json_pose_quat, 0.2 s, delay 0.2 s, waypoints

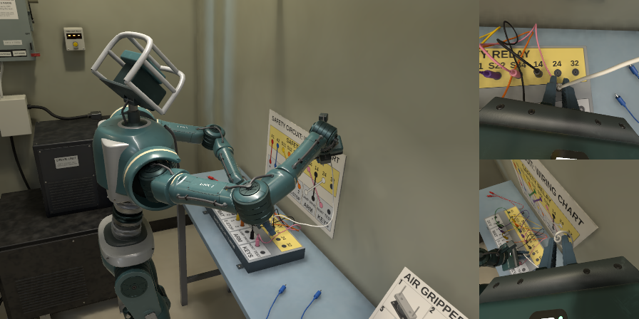R 576 -249 1267, 47 57 -67, 87 -41 26, 12. L 471 -145 945, 55 -14 -82, -25 -97 0, 12. Base. Camera -130 -1184 1774, 37 83 -42, 92 -39 3
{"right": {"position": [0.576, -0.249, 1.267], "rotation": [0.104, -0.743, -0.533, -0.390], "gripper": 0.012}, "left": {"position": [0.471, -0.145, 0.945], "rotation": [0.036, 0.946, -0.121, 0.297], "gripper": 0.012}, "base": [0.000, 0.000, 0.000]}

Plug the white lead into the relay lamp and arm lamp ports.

{"right": {"position": [0.585, -0.252, 1.210], "rotation": [0.100, -0.722, -0.572, -0.376], "gripper": 0.000}, "left": {"position": [0.486, -0.150, 0.945], "rotation": [0.039, 0.946, -0.118, 0.299], "gripper": 0.000}}
